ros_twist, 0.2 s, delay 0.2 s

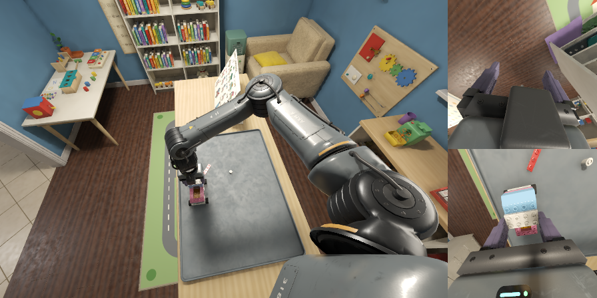R 464 -205 136, 0 0 -100, -74 -68 0, 63. L 208 610 97, 0 0 -100, 0 -100 0, 94. Base. Head -55 58. Camera 200 -57 833, 31 -44 -84, -82 -58 0

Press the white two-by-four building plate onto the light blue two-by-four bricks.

right_twist: {linear: {x: -0.001, y: -0.001, z: -0.012}, angular: {x: 0.01, y: 0.03, z: 0.00}}
right_gripper: {position: 0.053}
left_twist: {linear: {x: 0.000, y: 0.000, z: 0.000}, angular: {x: 0.00, y: 0.00, z: 0.00}}
left_gripper: {position: 0.094}
cmd_vel: {linear: {x: 0.000, y: 0.000}, angular: {z: 0.00}}
head: {pan: 0.00, tilt: 0.00}
